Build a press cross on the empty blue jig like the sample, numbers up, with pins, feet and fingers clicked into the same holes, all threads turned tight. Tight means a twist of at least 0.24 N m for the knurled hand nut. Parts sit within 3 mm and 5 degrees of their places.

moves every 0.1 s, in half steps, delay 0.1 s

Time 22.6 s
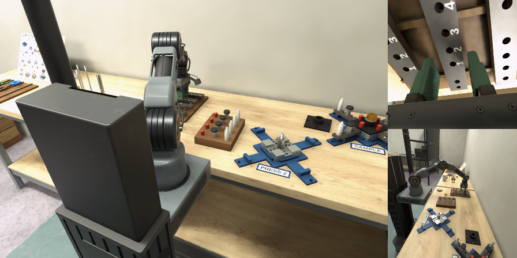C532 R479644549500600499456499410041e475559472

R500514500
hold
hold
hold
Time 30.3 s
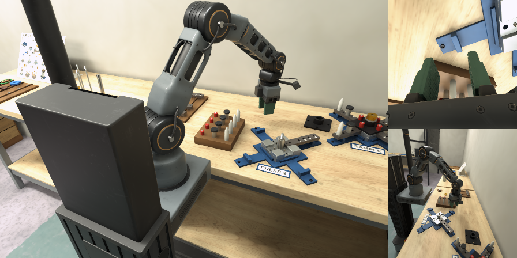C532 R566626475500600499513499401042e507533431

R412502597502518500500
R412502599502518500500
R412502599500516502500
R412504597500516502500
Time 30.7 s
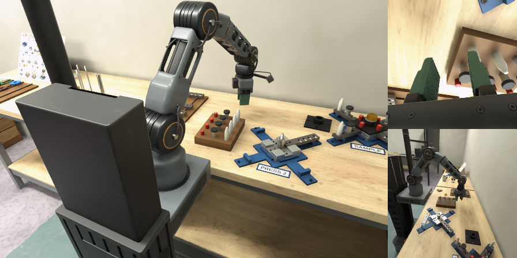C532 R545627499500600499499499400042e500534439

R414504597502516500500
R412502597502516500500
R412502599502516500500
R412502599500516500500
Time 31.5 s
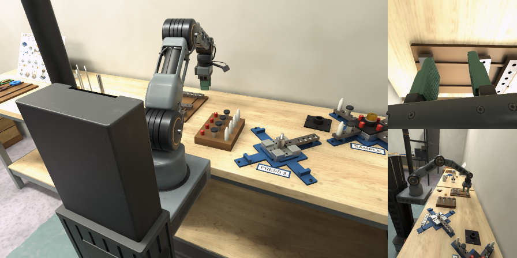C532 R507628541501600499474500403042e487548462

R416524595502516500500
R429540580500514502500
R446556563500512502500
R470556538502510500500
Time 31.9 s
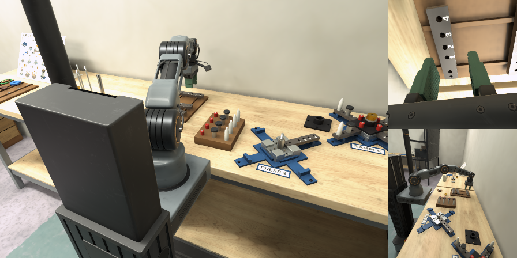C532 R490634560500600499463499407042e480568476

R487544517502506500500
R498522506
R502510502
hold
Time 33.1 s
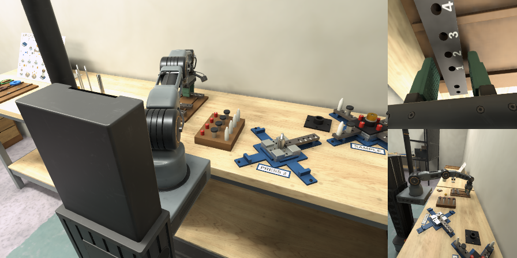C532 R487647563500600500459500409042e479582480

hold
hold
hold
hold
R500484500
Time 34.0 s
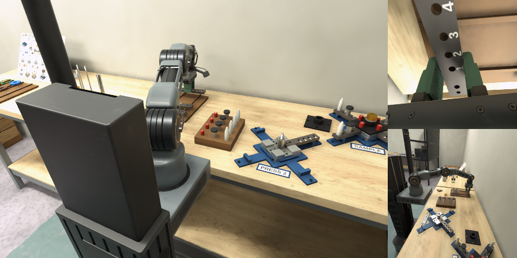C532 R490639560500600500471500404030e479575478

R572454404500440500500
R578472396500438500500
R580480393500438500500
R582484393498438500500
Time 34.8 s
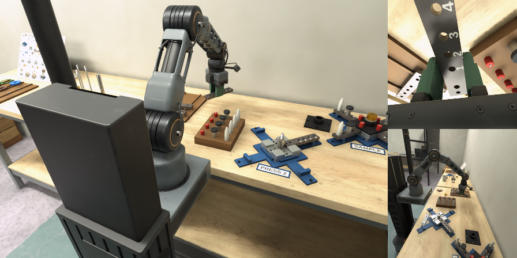C532 R523627516500600500559500419030e491537450

R582486397500438500500
R582484397498438500500
R582486397498436498500
R582486397500436498500
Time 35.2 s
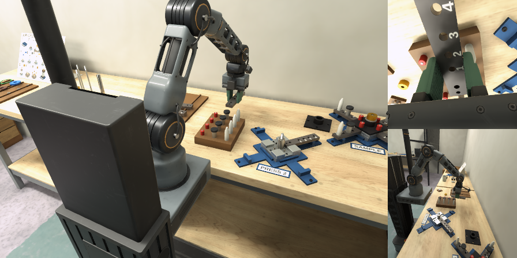C532 R540624493500600500589500455030e495530437

R584488397500438500500
R584494395500438500500
R582506399500438500500
R569534414500440498500
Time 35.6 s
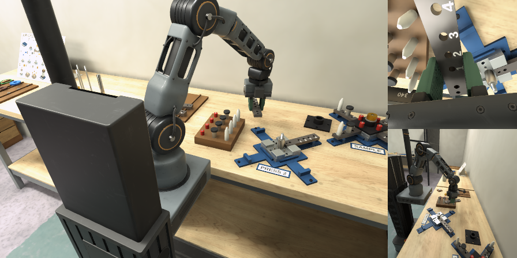C532 R557623471500600501600500501030e499528427

R554558433500446498500
R532562464500466500500
R513550489
R504536500
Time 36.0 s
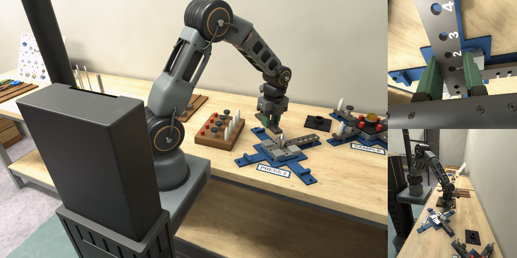C532 R567634458500600501595500532030e507531424

R502524502
R500516500
R500510500
R500508500
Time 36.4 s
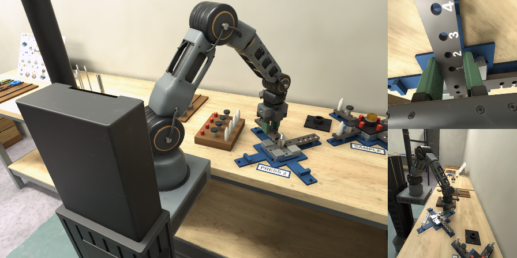C532 R567640459500600501595499532030e511533426

R500506500
hold
R500500500
hold
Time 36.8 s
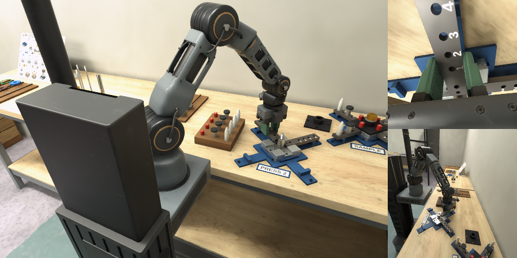C532 R567641459500600501595499532030e511534427

hold
hold
R500502500
R500508502
R500514502
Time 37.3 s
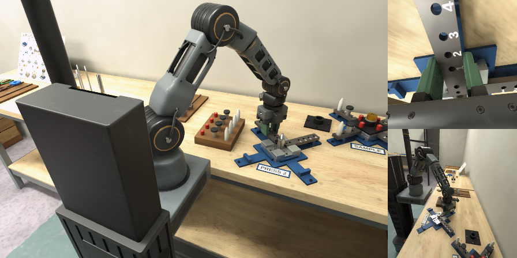C532 R567642459500600501595499532030e512534427

R500516500498498498500
R500514500
R500510500500500500500
R500504500
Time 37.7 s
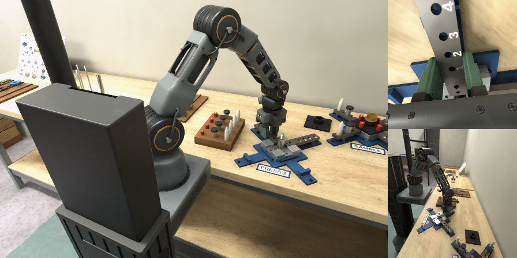C532 R567646459501600500595499533030e513536428

hold
R500502500
hold
R500498500
hold
hold
hold
R500500500500500500510
R500500500500500500508
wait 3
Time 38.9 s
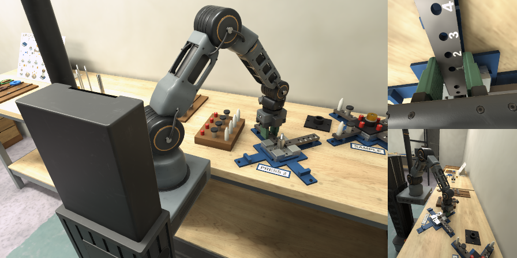C532 R567646459501600500595499532030e514536428

hold
hold
R500486500
R498466500500502500504
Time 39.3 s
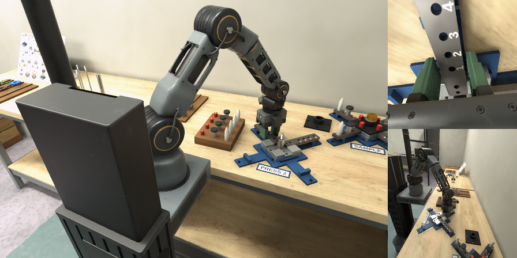C532 R567645459501600500595499532038e514536428

R483438513500520500500
R460416530500544500500
R433426552500560500500
R412454569500564502500
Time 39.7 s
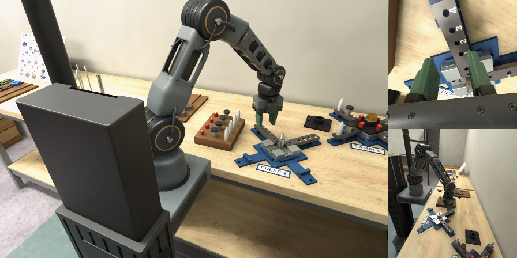C532 R561631463502600500599498511042e506530426

R401478580498566502500
R397492584500566500500
R395502584500566500500
R397504584500566502500
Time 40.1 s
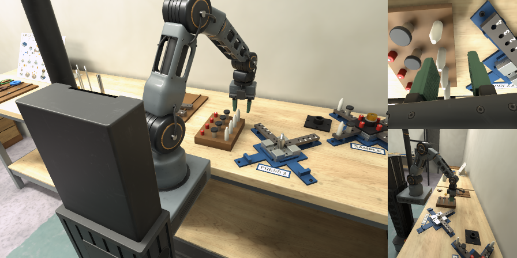C532 R540626481501600500593499463042e495526429

R397504584500566502500
R395504584500566500500
R395506584500566500500
R395506586502566500500
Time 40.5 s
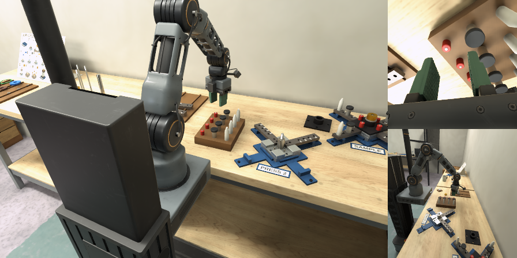C532 R518627499501600499564498423042e488527436

R395506586502566500500
R395506584502566502500
R397514584502566502500
R399526582500566500500
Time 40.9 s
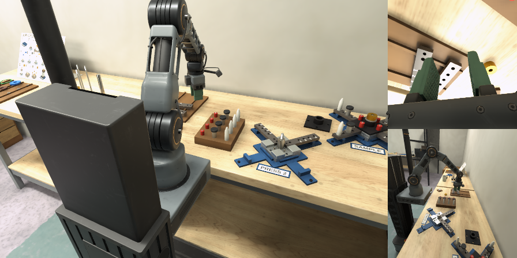C532 R495628517500600500520500402042e481531445

R414544571500560500500
R433558556502554500500
R460556534502540500500
R481546517502526500500
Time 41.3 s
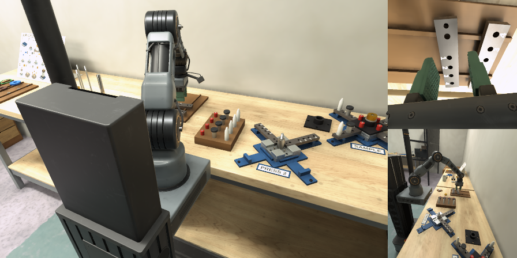C532 R479638531501600500478500403042e475541458

R494528506500514502500
hold
R502502500
hold
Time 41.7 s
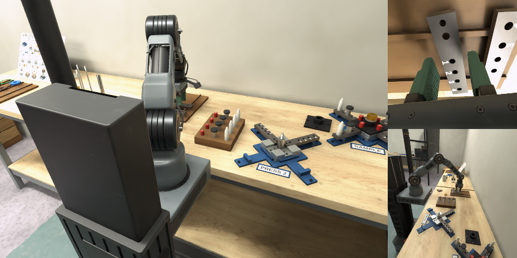C532 R477642532500600499469499405042e474544462

hold
R500508500502498498500
R502516498
R502520498
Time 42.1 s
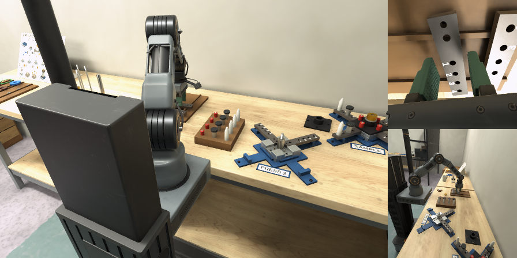C532 R477644532500600500470500405042e474545462

R502518500500500500479
R500512500
R500506500
hold
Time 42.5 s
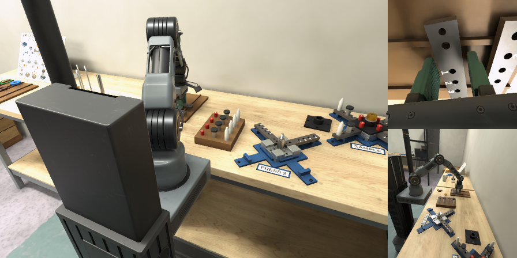C532 R478647532501600500470500405036e474546463

hold
hold
hold
R500492500
R500484500
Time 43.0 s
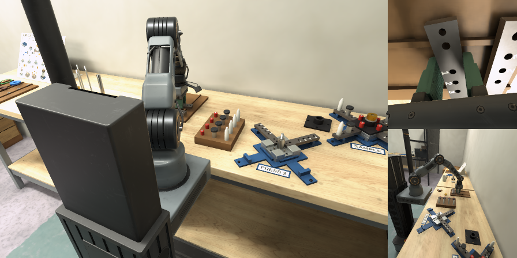C532 R478647532501600500470500405030e474546463

R500468500
R502454496
R520434475500494500500
R541422450500486500500
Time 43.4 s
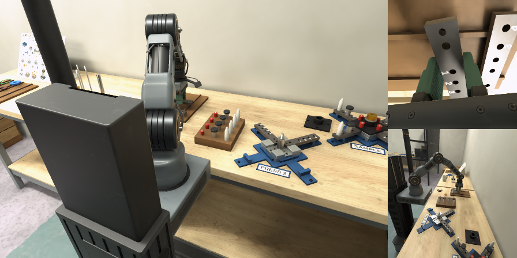C532 R478640531501600500471501404030e474543461

R561436425500482502500
R571460410500482502500
R578476402500484500500
R580484401500484500500
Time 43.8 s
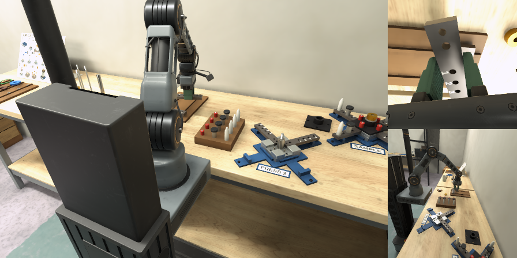C532 R492628515500600501483501401030e478532446

R580488401498482500500
R580490401498482500500
R578490400500484500500
R578490400500484500500
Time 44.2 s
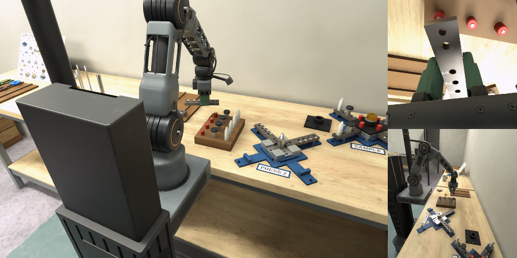C532 R507626496500600501494501400030e482525432

R580490403498482498500
R580490403498482498500
R580490403500482500500
R580490401500482500500
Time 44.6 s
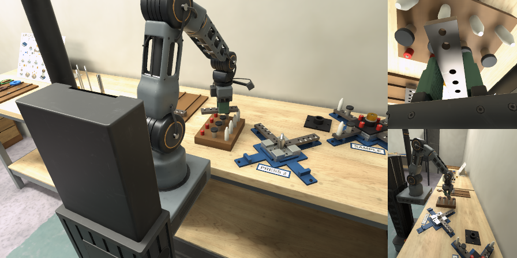C532 R526624472500600501509501400030e483521420

R580492401498484500500
R580494403498484500500
R580500403500482500500
R576512406500482500500
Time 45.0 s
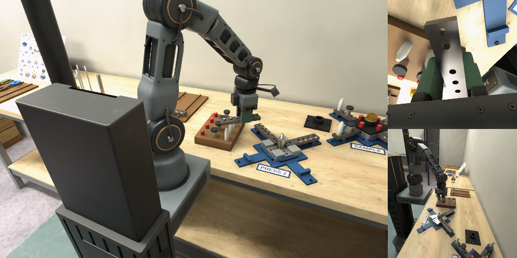C532 R543622451500600501521501402030e485520414

R565538420498484498500
R552560439498486498500
R528562466498490500500
R509550486
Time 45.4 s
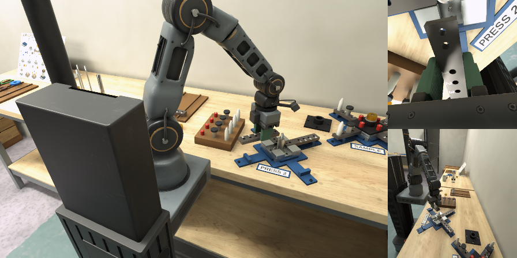C532 R555632435500600501532500405030e495523413

R500534498
R500524500
R500516500
R500512500
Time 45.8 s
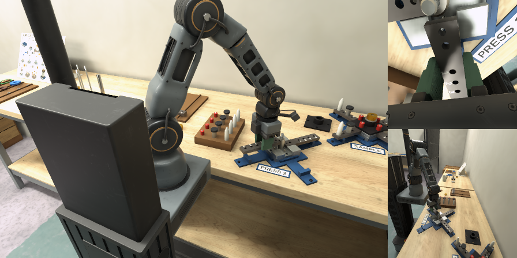C532 R555639434500600500533500406030e501525415

R500508500
R500506500
hold
R500500500
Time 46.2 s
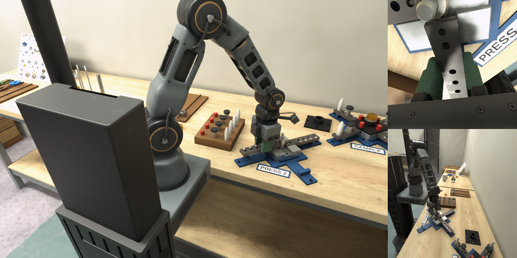C532 R555641434500600500533500406030e503526415

hold
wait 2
R498502502
R498508502500502500500
R498514502
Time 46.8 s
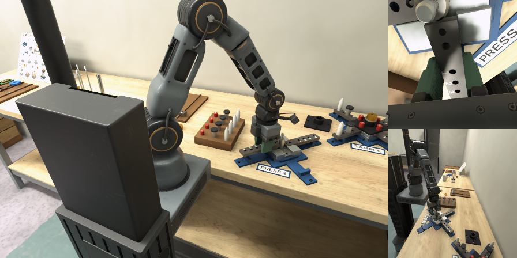C532 R555642434500600500533500406030e504527415

R500514500
R500514500
R500510500
R500504500
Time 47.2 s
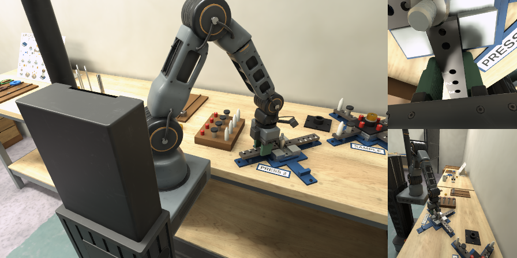C532 R555645435501600500532500405030e506528416

R500502500
hold
hold
R500498500
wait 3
R500500500500500500510
R500500500500500500508
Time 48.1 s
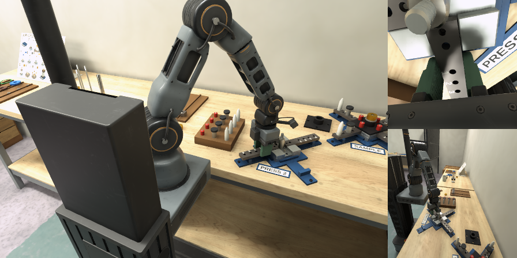C532 R555646435501600500532500405030e506528416

hold
hold
hold
hold
R500494500
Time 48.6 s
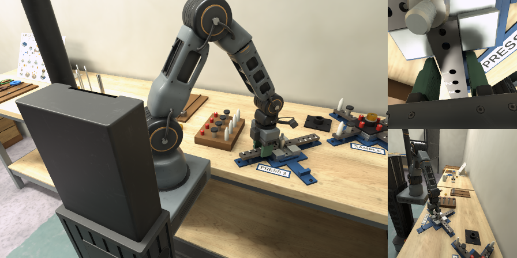C532 R555646435501600500532500405038e506528417

R500476500
R492452506500502500504
R475426521500510500500
R453420541500518500500
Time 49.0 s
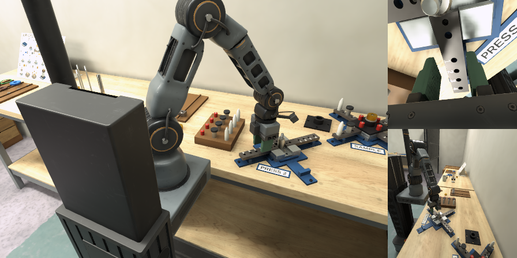C532 R554638436501600500531500405038e502526415

R432440564500520500500
R415466579500520500500
R409486587500522500500
R405498587500522502500
